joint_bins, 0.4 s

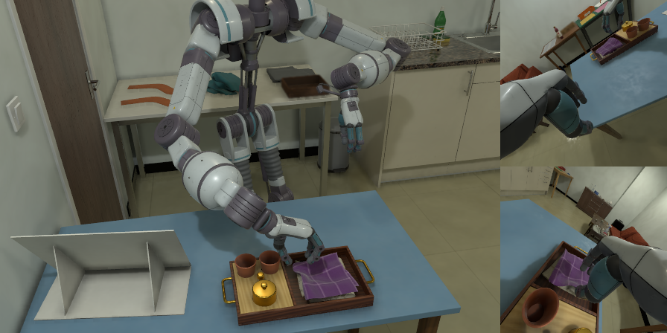R joints 50 44 -29 59 -88 73 110, 763 -446 119, 6 12 -99, 49 86 13, 38, tips 21 29 153, 30 87 154, 6 88 154. L joints 64 49 -77 133 33 -74 58, 496 49 204, 0 0 -100, -90 43 0, 46, tips 21 -25 153, 30 -91 155, 6 -91 154. Torso joints 560. Base. Camera 1432 -1080 944, -70 51 -50, 60 80 -4

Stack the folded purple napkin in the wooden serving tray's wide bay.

129 143 126 147 114 118 175 148 128 118 128 128 138 128 128 138 128 128 128 128 128 128 128 128 97 128 128 128 128 128 128 128 128 128 128 128 128 128
